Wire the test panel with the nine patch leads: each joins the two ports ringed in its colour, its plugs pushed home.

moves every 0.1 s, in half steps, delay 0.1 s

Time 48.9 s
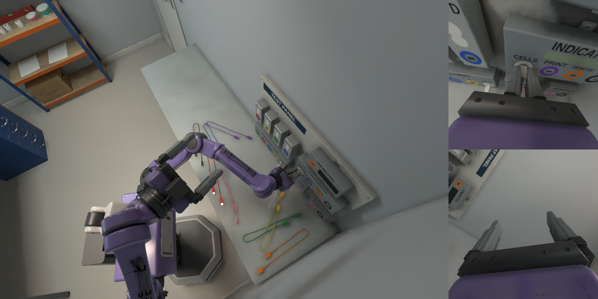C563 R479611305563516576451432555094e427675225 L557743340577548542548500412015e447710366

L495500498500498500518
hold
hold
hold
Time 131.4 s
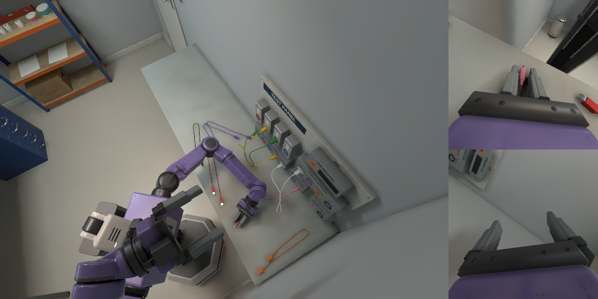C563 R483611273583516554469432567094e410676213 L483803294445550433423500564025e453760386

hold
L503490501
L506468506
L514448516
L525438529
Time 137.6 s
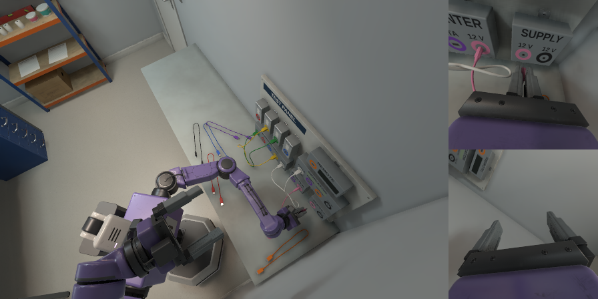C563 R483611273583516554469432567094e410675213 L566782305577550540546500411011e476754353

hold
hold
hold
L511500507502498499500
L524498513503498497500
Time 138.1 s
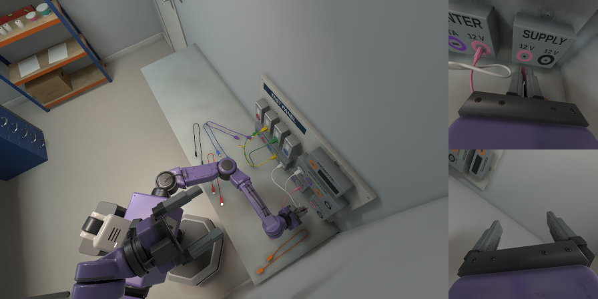C563 R483611273583516554469432567094e410675213 L567782306576550541548500412011e476754351

L529498517
L526498514
L521500512
L519500510
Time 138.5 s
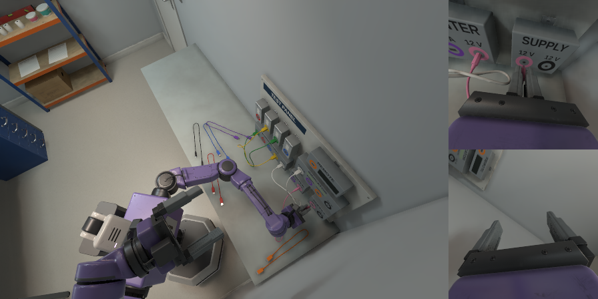C563 R483611273583516554469432567094e410675213 L571782308576549543549500413011e477754350

L516498509
L516498509
L519500510
L521500512
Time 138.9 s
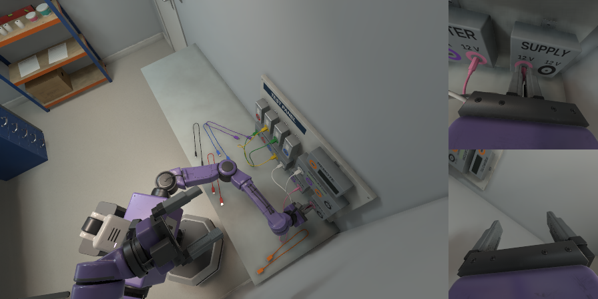C563 R482611272583516554469432567094e410675213 L573782309576549542548500413011e477754350

L521500512
L519500510
L516500509
L519500510
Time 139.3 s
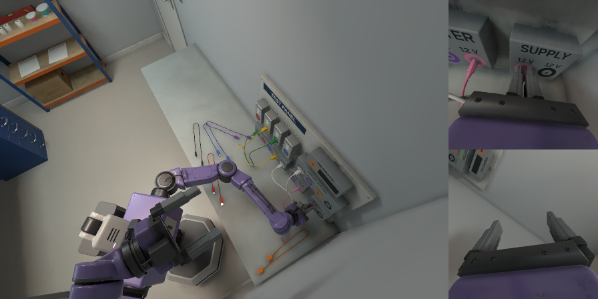C563 R482610272583516554469432567094e410675213 L575782310576550542548500413011e477754349

hold
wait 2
L513500508
L508500506
L503500501
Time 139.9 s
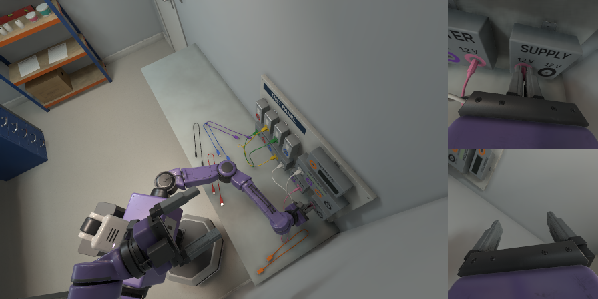C563 R481610272583516554469432567094e410675213 L575782310576550542548501413011e477754349

L497500499
L496500499
L495500498
hold
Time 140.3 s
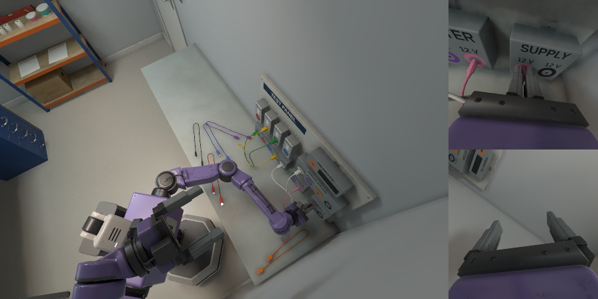C563 R483611273583516554469432567094e410675213 L575782310576549542548500413011e477754349

L495498498
hold
hold
L498498501500500500500
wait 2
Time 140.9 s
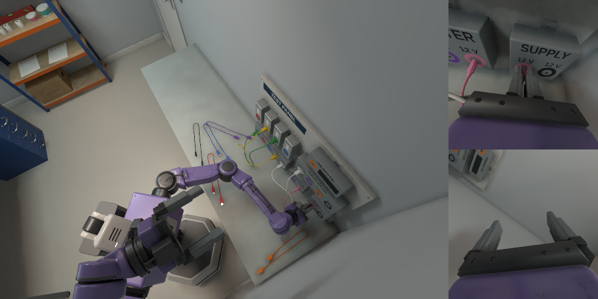C563 R483611273583516554469432567094e410675213 L575782310577548542548500412011e477754350

hold
hold
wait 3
L500500500500500500523
hold
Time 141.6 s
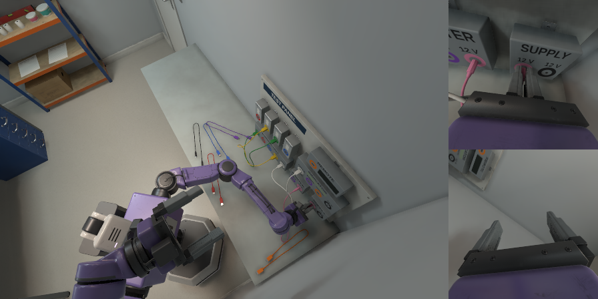C563 R483611273583516554469432567094e410675213 L575782310577548542548500412011e477754350

hold
hold
L500500500
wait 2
L476492487
L453484474
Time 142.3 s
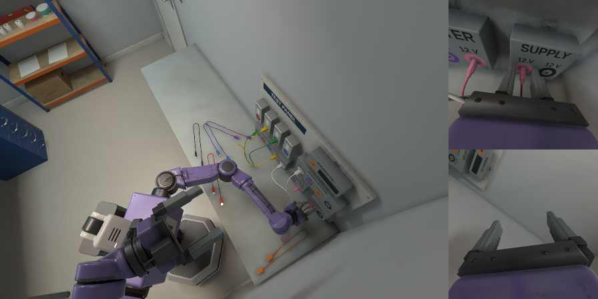C563 R483611273583516554469432567094e410675213 L575782310577548542548500412034e477754350

L426466458500502500500
L412450448501506502500
L404434436501520502500
L398424426501536502500
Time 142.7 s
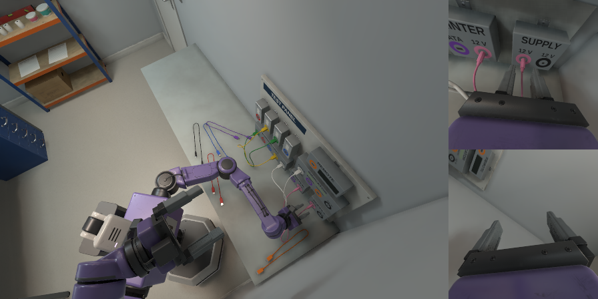C563 R483611273583516554469432567094e410675213 L564777304577548541547500412034e476751352

L396420420501552502500
L394416414501562502500e482482551
L396416414500570500500
L397418413500574500500
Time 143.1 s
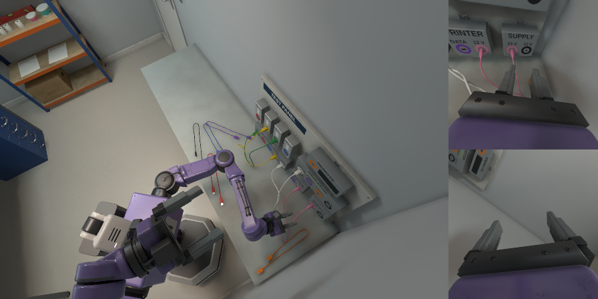C563 R483611273583516554469432567094e410675213 L547764291585549520522501403034e474745360

L403422415500578500500
L408426420501578502500
L417432427501574502500
L424440435499570503500
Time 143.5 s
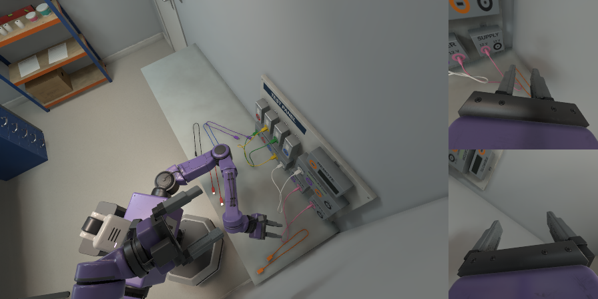C563 R483611272583516554469432567094e410675212 L530751277585549482479501402034e471745367

L439452447498562501500e489516517
L452464460498552501500
L469476473500540500500
L482486485500528500500
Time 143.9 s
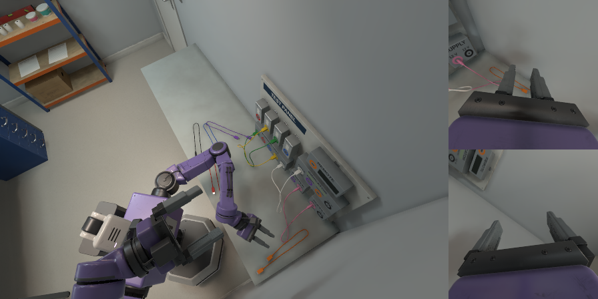C563 R483611273583516554469432567094e410675213 L519742267572550452445501417034e469746370

L491494493
hold
L499500498498502501500
hold
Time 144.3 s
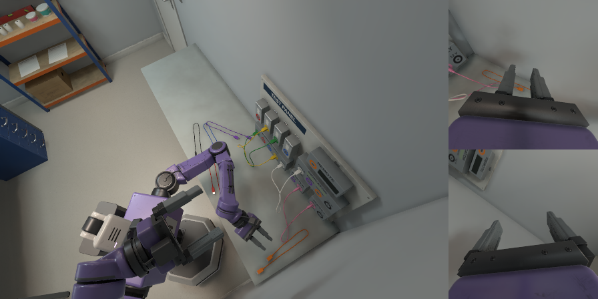C563 R483611273583516554469432567094e410675213 L517740265566550444435501424034e468747372

hold
hold
hold
B500500506
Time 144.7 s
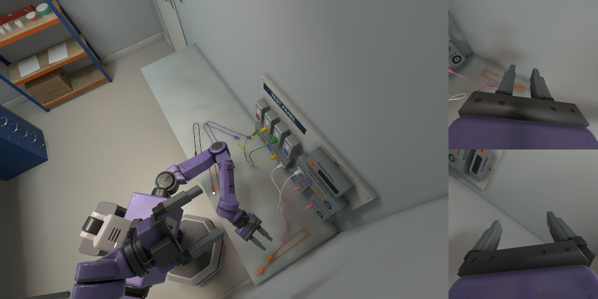C563 R483611273583516554469432567094e410675213 L517740265566550443435500424034e468747372

B500500520
R501500502 B500500539
R500500506 L499498504 B500500555
B500500564
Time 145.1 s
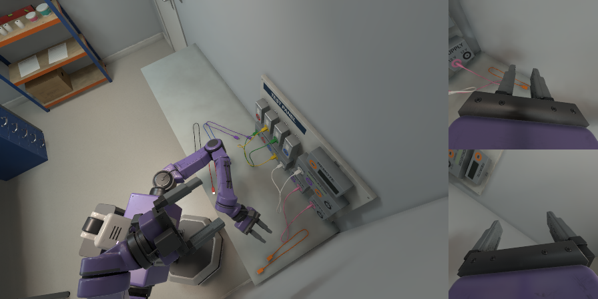C563 R483611280579516560465432564094e413675215 L517740275570550448440500420034e463747376

R498500507 L498498505 B500500567
L498500501 B500500563
B500500554
B500500539
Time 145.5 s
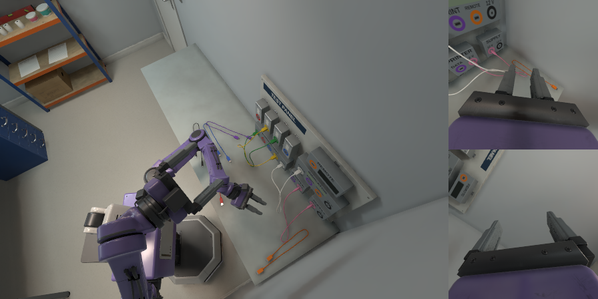C563 R480611301566516573453432557094e424675223 L515740302578550462456500410034e442747391

R501500496 B500500521
L501500497
R502500493 L502500495
hold
